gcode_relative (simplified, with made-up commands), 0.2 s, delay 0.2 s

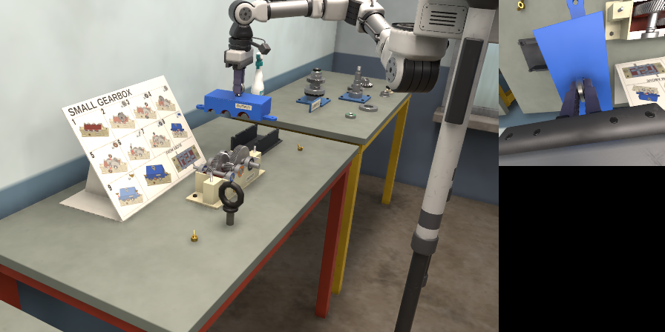R 737 -30 214, 0 0 -100, -13 99 0, 10. Base. Camera 73 1219 569, 40 -82 -40, -89 -46 5

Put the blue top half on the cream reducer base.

G91 G1 X-23.0 Y44.2 Z-0.1 A0.2 B0.2 C20.5 S0.0
